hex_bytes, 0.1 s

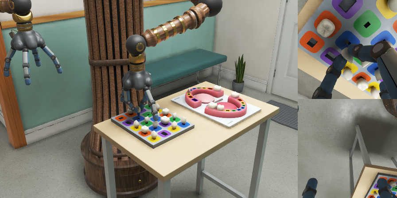R -505 458 1247, 0 100 0, 99 0 13, 195, tips 0 -110 179, 109 0 179, 0 109 179, -109 0 179. L -57 617 1198, 0 100 0, 77 0 64, 8, tips 0 14 178, 116 0 177, 0 -14 178, -116 0 177. Base. Camera 689, -1 43 90, 100 2 0

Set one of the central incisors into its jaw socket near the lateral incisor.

80080080080080080000080080080080080080080080080080080080080081677F7FE801772FFF800800800800800800800800800800800800800800800
